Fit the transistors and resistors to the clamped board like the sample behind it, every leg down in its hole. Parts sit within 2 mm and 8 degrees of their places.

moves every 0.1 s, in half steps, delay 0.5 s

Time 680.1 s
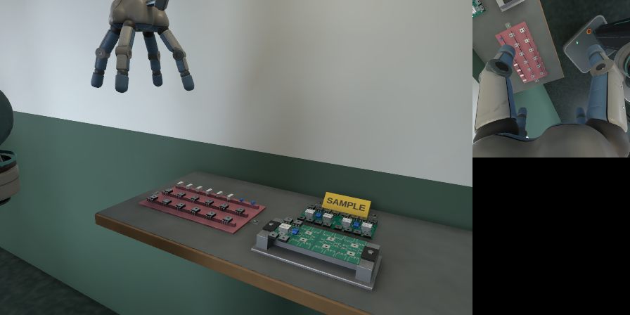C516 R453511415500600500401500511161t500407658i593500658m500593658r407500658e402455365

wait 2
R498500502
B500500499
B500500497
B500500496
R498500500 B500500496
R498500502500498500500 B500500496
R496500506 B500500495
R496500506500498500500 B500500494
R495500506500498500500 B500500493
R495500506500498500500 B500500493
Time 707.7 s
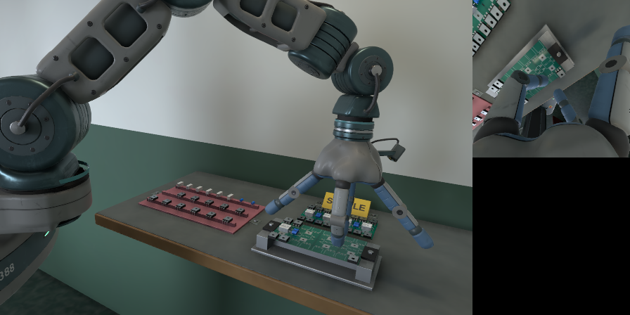C516 R543569374498600494460493409023t500479657i624500638m500521657r376500638e482475365

R412500559500414502500
R416500557498412502500
R418500555500414500500
R420500555500414500500
R420498555500412502500
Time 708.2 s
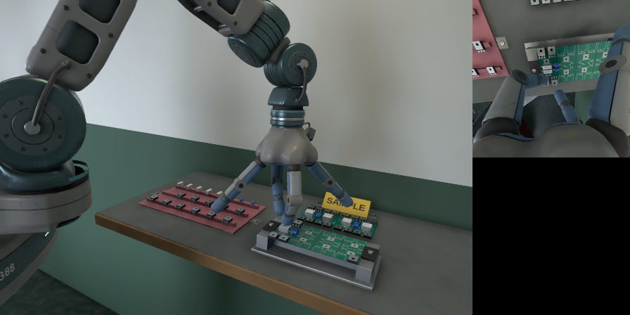C516 R521567390502600493522493403026t500478657i624500638m500523657r376500638e466464368

R420498557500412502500
R418500555500414502500
R418500555500414502500
R416500557500414500500
R415500561500414500500
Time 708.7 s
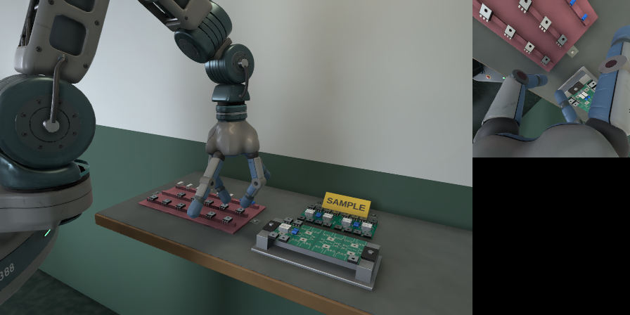C516 R499567405507600496586492449026t500478657i624500638m500523657r376500638e452459370

R412500559500418502500
R414502559500426502500
R416504559500434500500
R424510552500446500500
R437518543500458502500
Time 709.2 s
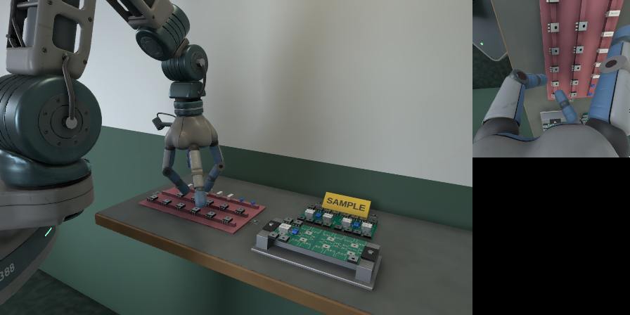C516 R476567421507600502596492528026t500478657i624500638m500523657r376500638e443457371

R458526529500470502500
R475530518500480500500
R489526507500490500500
R496518502
R500508500
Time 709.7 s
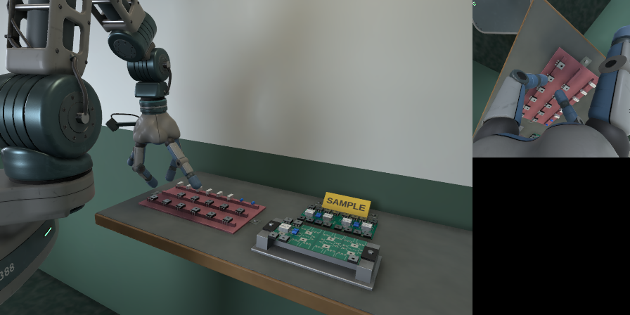C516 R455569436505600505562493578026t500478657i624500638m500523657r376500638e437457378

hold
hold
R500508500t500501500m500499500
R500516500t500502499i499500501m500496498r501500501
R500518500t500504500i500500499m500496500r500500499
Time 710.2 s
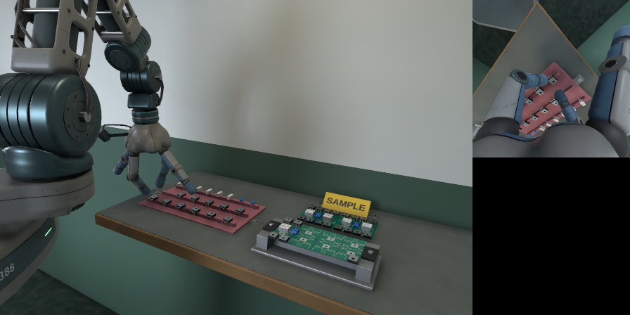C516 R450575439504600505551493586026t500478657i624500638m500523657r376500638e437459386

R500516498m500496500
R500512500t500503501i501500499m500497501r499500499
R500506500t500501500i500500501m500498500r500500501
R500502500t500502499i499500502m500497499r501500502
Ri499500501r501500501
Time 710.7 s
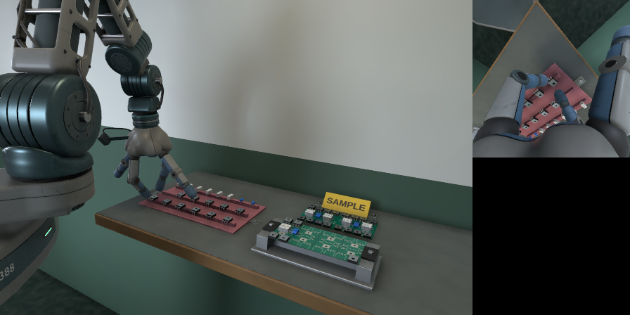C516 R450578439504600506552493585023t500479657i624500639m500521657r377500639e437459388

Rt500502500i497500502m500497499r503500502
Rt500503501i501500499m500497501r499500499
Rt500503501
Rt500504500m500497501
Rt500505500m500495500
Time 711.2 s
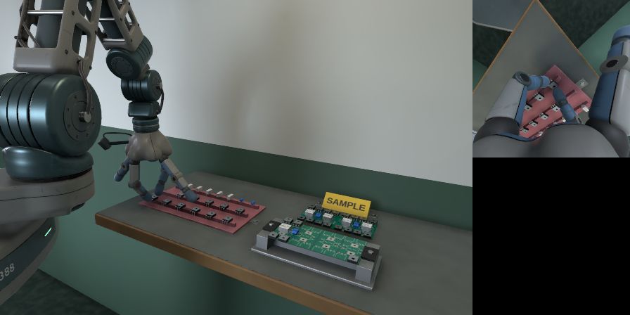C516 R450580439504600506552493585015t500483657i623500639m500517657r377500639e437460390

Rt500505500m500495500
Rt500503500m500495500
Rt500501500
Rt500503498i497500502m500497498r503500502
Ri495500504r505500504
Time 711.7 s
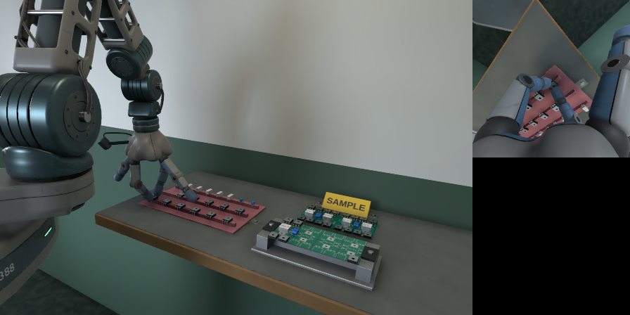C516 R450580439504600506552493585007t500487657i624500638m500513658r376500638e437460390

Ri494500506r506500506
Ri496500503r504500503
Ri495500504r505500504
Ri498500501r501500501
hold
Ri498500501r501500501
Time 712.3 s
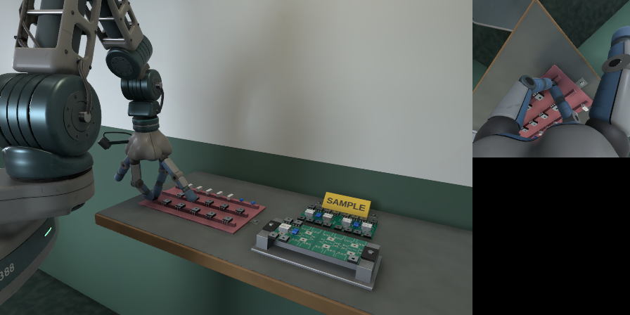C516 R450580439504600506552493585002t500489658i622500640m500510658r378500640e437460389

Rr500500499
R500500500
hold
R500496500r502500502
R500488500
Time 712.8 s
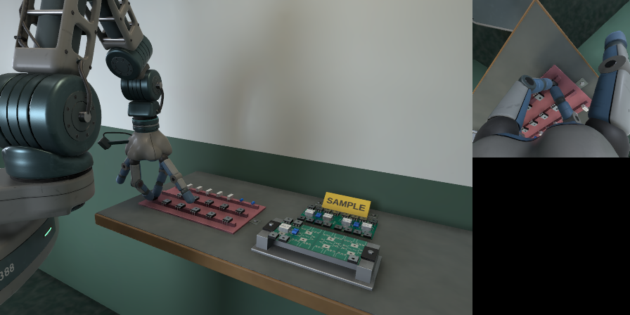C516 R450580439504600506552493585002t500489658i616500644m500510657r382500644e437460389

R502478498
R509466493502508500500
R521458486500518500500r500500499
R540458473500532500500
R561466459500544500500r501500500
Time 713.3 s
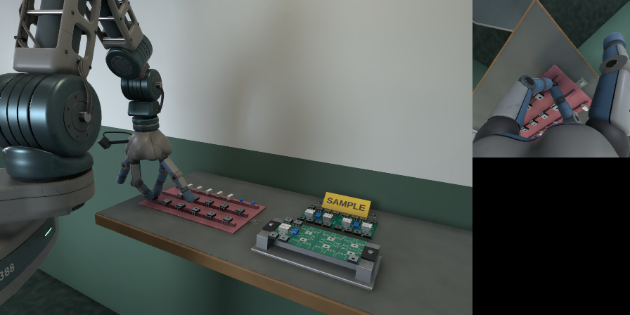C516 R450579439504600506552493585002t500490658i615500645m500510658r383500644e437460389

R578478446500560500500
R587490439500574500500
R591496436500584500500
R591498436500588500500
R589500439498592500500e531506485
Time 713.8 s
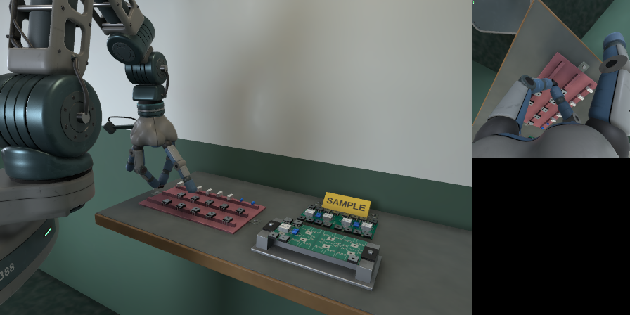C516 R456569435505600506566493575002t500490658i615500645m500510658r385500645e437457381

R586500441498592500500
R584500441500592500500
R582500443500592498500
R582500445500592498500
R582500445500592498500
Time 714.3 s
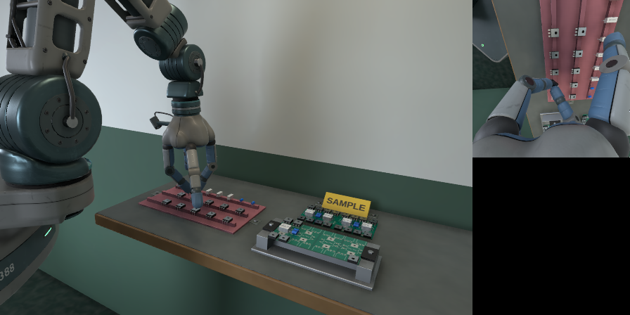C516 R479567419507600501599493512002t500490658i615500645m500510658r386500646e442457372

R584500441500592500500
R586500441500592500500
R589500439500592498500
R591500436498590498500
R591500436500584498500
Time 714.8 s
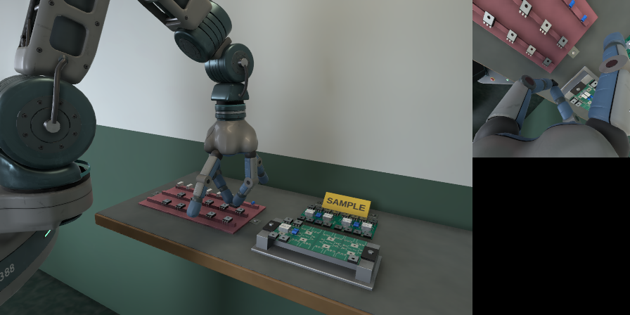C516 R502567403505600495573493432002t500490658i615500645m500510658r386500646e452459370

R589502439500576498500
R580504443500562498500
R568506452500548500500
R553510464500534498500
R540516475500522498500
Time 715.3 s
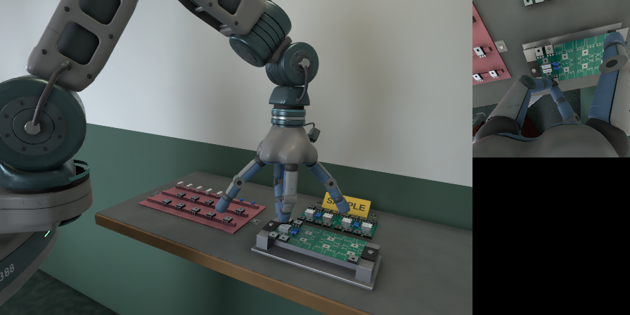C516 R525567386499600493497493400002t500490658i615500645m500510658r386500646e466464369

R521516486500510498500
R509514493500504498500
hold
R500502500
hold
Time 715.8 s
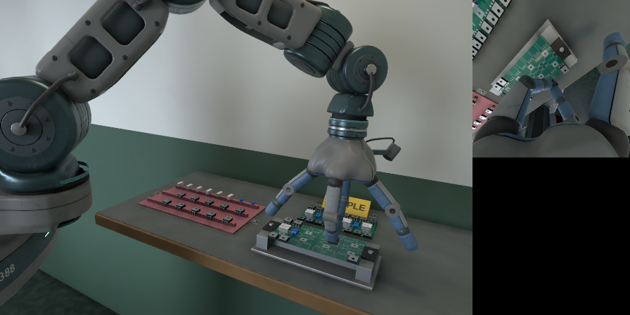C516 R543569373496600494451493413002t500490658i615500645m500510658r386500646e480474365

hold
R500504500
R500510500
R500512500
R500508500
R498506500
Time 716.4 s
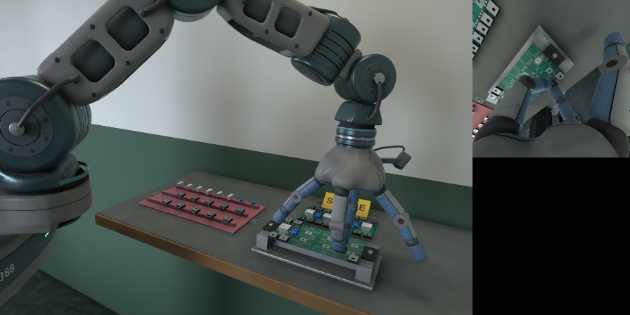C516 R545572372497600494449493415002t500490658i615500645m500510658r386500646e483476364

R498506500
hold
hold
hold
R500502500
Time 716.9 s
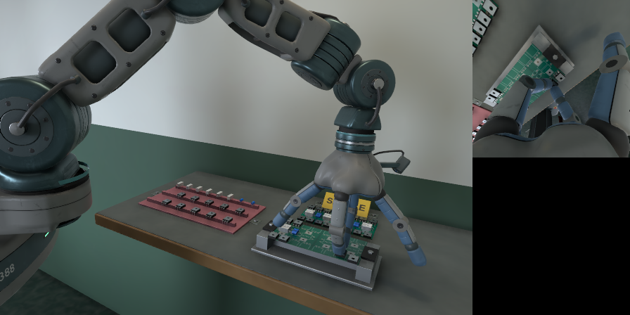C516 R545574372497600494449493414002t500490658i615500645m500510658r386500646e484477364

Rr499500500
R500502500t500501499i502500499m500498498r497500498
Rt500497500i506500496m500503500r494500495
Rt500495500i508500494m500505500r492500493
Rt500495500i507500494r493500494
Rr496500497
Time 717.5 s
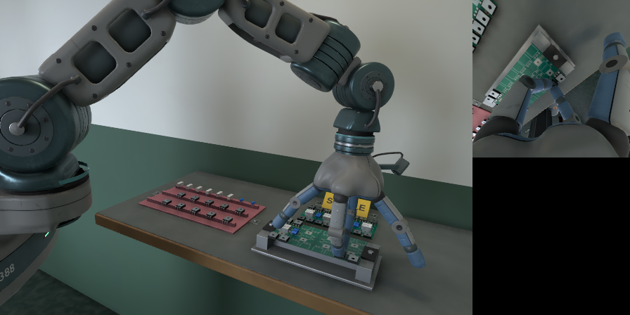C516 R545574372497600494449493414002t500490658i615500645m500510658r386500646e484477365

Rm500502500r498500498
hold
hold
R500492498
R498484500
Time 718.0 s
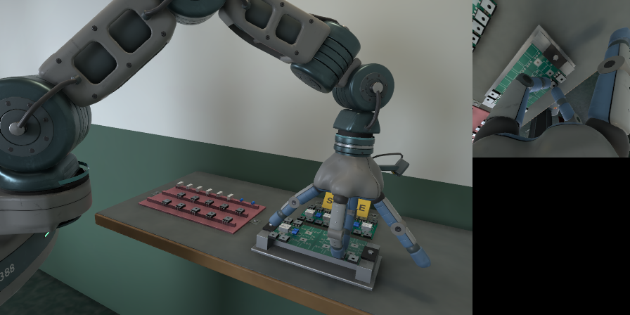C516 R545575372497600494449493414010t500485657i622500640m500514657r378500640e484477365

R489476509500494500500r500500501
R476472522500486500500t500493500m500506500
R461474539500472500500
R444480553500456502500
R431490564498438502500m500503500
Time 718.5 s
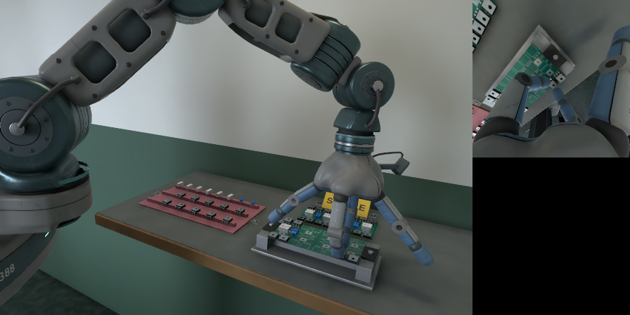C516 R545574372497600494449493414013t500484657i624500638m500516657r376500638e484477364

R423496570500424500500
R422498573500416500500r500500499e447470514
R423498568500412500500
R427500564500410502500
R429500564500408502500
